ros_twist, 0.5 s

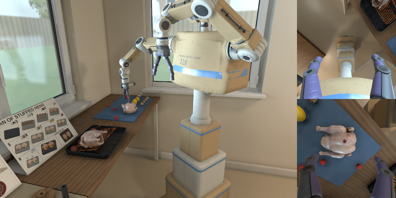R 178 -652 132, 1 4 -100, 22 97 4, 126, tips 0 -81 142, 0 80 143. L 286 -18 453, 0 0 -100, 0 -100 0, 126, tips 0 75 146, 0 -74 147. Base. Camera 897 767 659, -52 -79 -32, -83 56 -3

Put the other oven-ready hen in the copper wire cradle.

right_twist: {linear: {x: -0.007, y: -0.004, z: -0.002}, angular: {x: 0.01, y: -0.01, z: 0.00}}
right_gripper: {position: 0.126}
right_thumb: {thumb_x: 0.000, thumb_y: 0.000, thumb_z: 0.000}
right_index: {index_x: 0.000, index_y: 0.000, index_z: 0.000}
left_twist: {linear: {x: -0.009, y: -0.005, z: 0.002}, angular: {x: 0.00, y: -0.01, z: 0.00}}
left_gripper: {position: 0.126}
left_thumb: {thumb_x: 0.000, thumb_y: 0.000, thumb_z: 0.000}
left_index: {index_x: 0.000, index_y: 0.000, index_z: 0.000}
cmd_vel: {linear: {x: -0.043, y: -0.035}, angular: {z: -0.016}}
